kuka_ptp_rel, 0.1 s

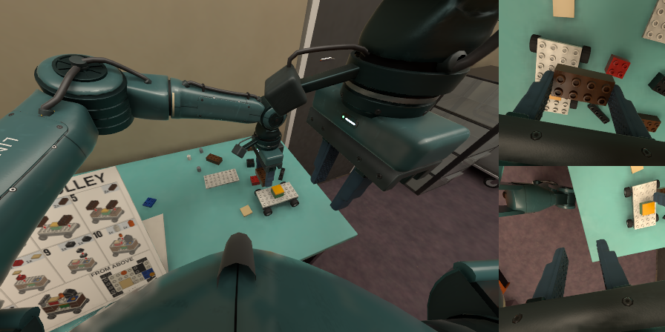R joints 125 41 -81 132 -49 95 -11, 241 -121 319, 0 0 -100, 96 28 0, 35. L joints 101 -1 -111 77 107 -73 -1, 452 -68 109, -1 0 -100, 96 27 -1, 63. Torso joints 291. Base. Head -3 46. Camera 110 -4 501, 70 -4 -72, -5 -100 0

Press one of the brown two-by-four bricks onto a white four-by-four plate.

L: PTP_REL {A1 -0.77, A2 -4.07, A3 0.03, A4 -4.26, A5 0.43, A6 -0.48, A7 0.27}
L: GRIP(53.2)
